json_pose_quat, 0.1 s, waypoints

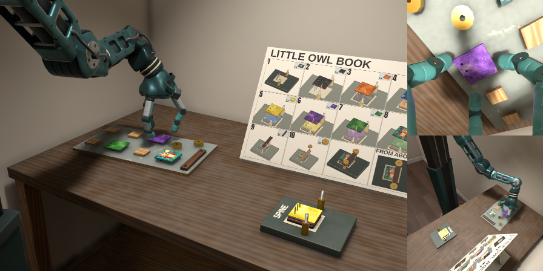R 592 -136 899, 0 0 -100, -22 98 0, 65, tips 0 -41 152, 35 20 152, -35 20 152. Base. Camera -461 -374 1330, 92 10 -39, 12 -99 2
{"arm": {"position": [0.592, -0.136, 0.899], "rotation": [0.001, 0.108, -0.994, 0.000], "gripper": 0.065, "thumb": [0.000, -0.041, 0.152], "index": [0.035, 0.020, 0.152], "middle": [-0.035, 0.020, 0.152]}, "base": [0.000, 0.000, 0.000]}

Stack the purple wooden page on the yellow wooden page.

{"arm": {"position": [0.594, -0.137, 0.875], "thumb": [0.000, -0.041, 0.153]}}
